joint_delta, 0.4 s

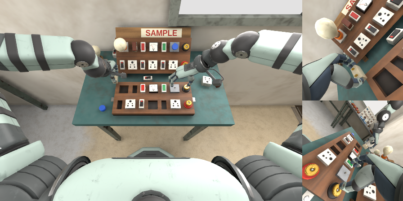R joints 123 47 51 112 32 -27 -102, 440 -130 92, 0 0 -100, 7 100 0, 60, tips 12 3 104, 20 76 105, 5 75 105, -8 33 55. L joints 120 37 56 120 60 23 -10, 499 172 72, 0 0 -100, -100 -4 0, 38, tips 13 -13 104, 20 -64 105, 5 -64 105, -8 -36 47. Torso joints 658. Base. Head 0 63. Camera 117 -1 570, 45 0 -89, 0 -100 0

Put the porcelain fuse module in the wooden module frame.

R502346326231498124058501t500500500i500500500m500500500r499500500 L512369536547557491671485t502476494i499512498m500511497r500500500 B500500500
